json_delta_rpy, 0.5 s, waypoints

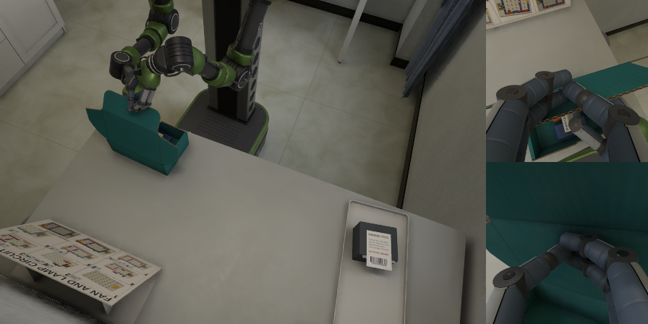R 590 -18 981, 90 42 -9, 42 -91 0, 0, tips 0 -4 144, 12 2 144, -12 4 146. L 581 6 1065, 62 -25 -75, -37 -93 0, 0, tips 0 4 145, 12 -4 146, -12 -5 147. Base. Camera 1042 563 1904, -46 -18 -87, -44 90 4

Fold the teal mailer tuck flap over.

{"right": {"position": {"x": 4.9, "y": 0.5, "z": -34.2}, "rotation": {"roll": 0.0, "pitch": 0.1, "yaw": -0.1}, "thumb": {"thumb_x": 0.0, "thumb_y": -0.4, "thumb_z": -0.7}, "index": {"index_x": 0.0, "index_y": 2.2, "index_z": 1.8}, "middle": {"middle_x": 0.0, "middle_y": -1.0, "middle_z": -0.5}}, "left": {"position": {"x": -33.6, "y": 1.3, "z": -63.3}, "rotation": {"roll": -5.9, "pitch": -13.6, "yaw": 0.4}, "thumb": {"thumb_x": 0.0, "thumb_y": -11.0, "thumb_z": -5.4}, "index": {"index_x": 0.0, "index_y": 9.4, "index_z": -4.3}, "middle": {"middle_x": 0.0, "middle_y": 10.2, "middle_z": -4.5}}}
